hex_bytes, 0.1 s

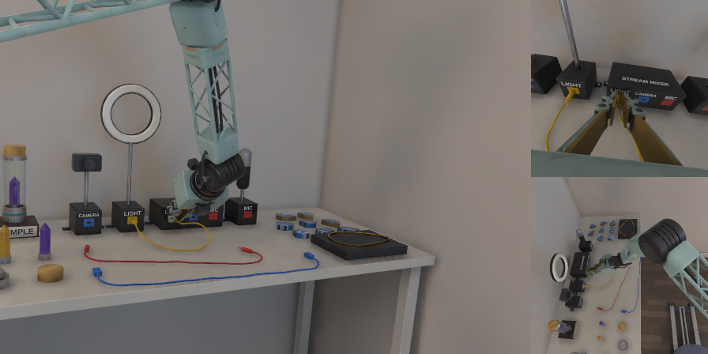R -225 391 1527, -40 54 74, 88 0 48, 13. Base. Camera 447, 1 17 99, 100 -8 0

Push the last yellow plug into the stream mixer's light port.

7FD8027FB800800800D43800800800
